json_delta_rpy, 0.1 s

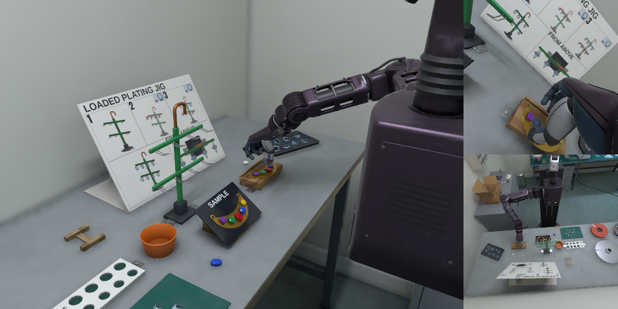R 477 -343 80, 1 0 -100, 100 -4 1, 14, tips 14 21 91, 14 59 92, 5 36 62, -8 34 55, -18 33 50. Base. Camera 29 517 548, 48 -77 -42, -85 -53 0

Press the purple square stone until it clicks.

{"arm": {"position": {"x": -5.2, "y": 5.5, "z": 12.2}, "grip": 0.27, "thumb": {"thumb_x": -0.3, "thumb_y": -5.0, "thumb_z": 1.8}, "index": {"index_x": -0.5, "index_y": 6.5, "index_z": 2.3}}}
